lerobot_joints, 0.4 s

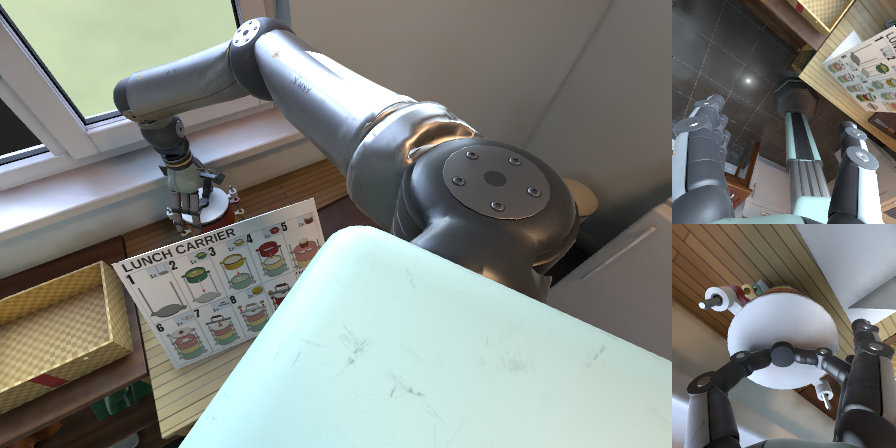R joints 89 31 -118 55 -66 15 8, 645 -345 959, -1 0 -100, -33 94 0, 22, tips 0 -22 129, 23 82 144, 0 18 130, -23 82 144. L joints 149 32 -124 115 -72 44 -105, 452 177 1317, 0 0 -100, 0 -100 0, 126, tips 0 76 145, 23 -74 147, 0 -74 147, -23 -74 147. Torso joints 881. Base. Head -60 54. Camera 93 -64 1597, 29 -51 -81, -87 -50 0
{"right_j1.pos": 89.0, "right_j2.pos": 31.0, "right_j3.pos": -118.2, "right_j4.pos": 55.2, "right_j5.pos": -65.8, "right_j6.pos": 15.3, "right_j7.pos": 8.1, "right_grip.pos": 18, "right_thumb_x.pos": 0.0, "right_thumb_y.pos": -22.2, "right_thumb_z.pos": 129.1, "right_index_x.pos": 23.0, "right_index_y.pos": 81.5, "right_index_z.pos": 144.0, "right_middle_x.pos": 0.0, "right_middle_y.pos": 17.8, "right_middle_z.pos": 130.1, "right_ring_x.pos": -23.0, "right_ring_y.pos": 82.5, "right_ring_z.pos": 143.6, "left_j1.pos": 148.8, "left_j2.pos": 32.2, "left_j3.pos": -124.1, "left_j4.pos": 115.0, "left_j5.pos": -71.6, "left_j6.pos": 43.7, "left_j7.pos": -105.0, "left_grip.pos": 100, "left_thumb_x.pos": 0.0, "left_thumb_y.pos": 75.7, "left_thumb_z.pos": 144.9, "left_index_x.pos": 23.0, "left_index_y.pos": -74.0, "left_index_z.pos": 146.6, "left_middle_x.pos": 0.0, "left_middle_y.pos": -74.0, "left_middle_z.pos": 146.6, "left_ring_x.pos": -23.0, "left_ring_y.pos": -74.0, "left_ring_z.pos": 146.6, "t1.pos": 880.6, "forward.pos": 0.0, "left.pos": 0.0, "turn_left.pos": 0.0, "pan.pos": -59.9, "tilt.pos": 54.1}

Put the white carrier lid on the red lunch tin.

{"right_j1.pos": 88.3, "right_j2.pos": 30.8, "right_j3.pos": -118.2, "right_j4.pos": 54.7, "right_j5.pos": -65.3, "right_j6.pos": 15.2, "right_j7.pos": 8.0, "right_grip.pos": 6, "right_thumb_x.pos": 0.0, "right_thumb_y.pos": -15.2, "right_thumb_z.pos": 126.4, "right_index_x.pos": 23.0, "right_index_y.pos": 81.2, "right_index_z.pos": 144.2, "right_middle_x.pos": 0.0, "right_middle_y.pos": 6.8, "right_middle_z.pos": 124.2, "right_ring_x.pos": -23.0, "right_ring_y.pos": 82.2, "right_ring_z.pos": 143.7, "left_j1.pos": 148.8, "left_j2.pos": 32.2, "left_j3.pos": -124.1, "left_j4.pos": 115.0, "left_j5.pos": -71.6, "left_j6.pos": 43.7, "left_j7.pos": -105.0, "left_grip.pos": 100, "left_thumb_x.pos": 0.0, "left_thumb_y.pos": 75.7, "left_thumb_z.pos": 144.9, "left_index_x.pos": 23.0, "left_index_y.pos": -74.0, "left_index_z.pos": 146.6, "left_middle_x.pos": 0.0, "left_middle_y.pos": -74.0, "left_middle_z.pos": 146.6, "left_ring_x.pos": -23.0, "left_ring_y.pos": -74.0, "left_ring_z.pos": 146.6, "t1.pos": 880.6, "forward.pos": -0.1, "left.pos": -0.1, "turn_left.pos": 0.0, "pan.pos": -59.9, "tilt.pos": 54.1}
